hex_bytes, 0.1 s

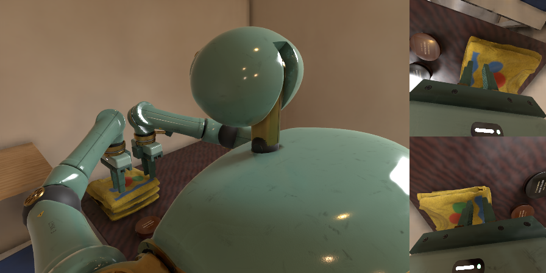R -217 388 719, -5 100 5, 74 7 -66, 22. L -298 390 642, -8 100 2, -72 -7 69, 22. Base. Camera 487, -2 35 94, 100 6 0

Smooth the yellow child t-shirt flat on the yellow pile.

7FC804847800800800CCB7FB7FE842800800800CBF800800800
